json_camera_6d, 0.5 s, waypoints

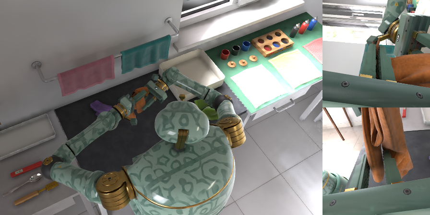R -94 -9 1505, -69 71 -15, -70 -61 36, 24. L -82 -64 1415, 71 -59 38, -14 42 90, 4. Base. Camera 1451, 6 -56 -83
{"right": {"position": [-0.094, -0.009, 1.505], "rotation": [-0.161, -0.355, -0.921, -0.703, -0.614, 0.359], "gripper": 0.024}, "left": {"position": [-0.082, -0.064, 1.415], "rotation": [0.687, 0.694, -0.214, -0.140, 0.416, 0.899], "gripper": 0.004}, "base": [0.000, 0.000, 0.000]}

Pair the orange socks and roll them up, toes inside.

{"right": {"position": [-0.094, -0.009, 1.505], "rotation": [-0.158, -0.354, -0.922, -0.703, -0.615, 0.357], "gripper": 0.024}, "left": {"position": [-0.082, -0.064, 1.415], "rotation": [0.688, 0.693, -0.214, -0.138, 0.415, 0.899], "gripper": 0.003}, "base": [0.000, 0.000, 0.000]}
